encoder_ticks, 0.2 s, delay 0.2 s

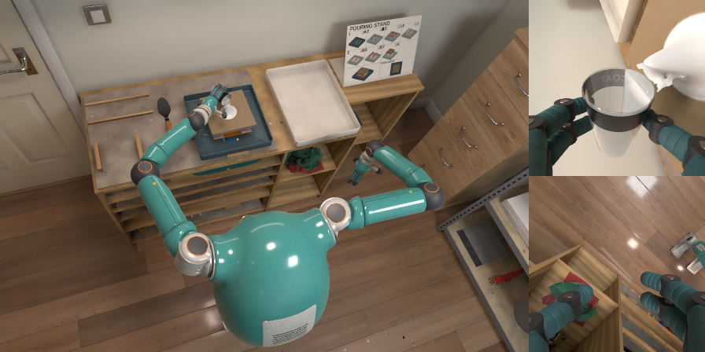R joints 120 126 -124 116 93 -65 -125, 303 -528 39, 1 1 -100, -71 70 0, 48, tips 0 -33 145, 12 32 146, -12 32 146. L joints 102 43 -81 74 -136 16 -137, 752 -31 183, 72 -61 -35, -18 32 -93, 44, tips 0 31 145, 12 -30 146, -12 -30 147. Torso joints 424. Base. Camera -248 268 1476, 40 -25 -88, -31 -94 13
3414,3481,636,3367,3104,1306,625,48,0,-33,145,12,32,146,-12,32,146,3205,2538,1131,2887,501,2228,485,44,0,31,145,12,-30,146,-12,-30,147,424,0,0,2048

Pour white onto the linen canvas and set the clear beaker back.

3414,3481,636,3367,3104,1306,625,48,0,-33,145,12,32,146,-12,32,146,3232,2542,1092,2900,457,2225,428,29,0,21,143,12,-22,144,-12,-22,145,424,0,0,2048
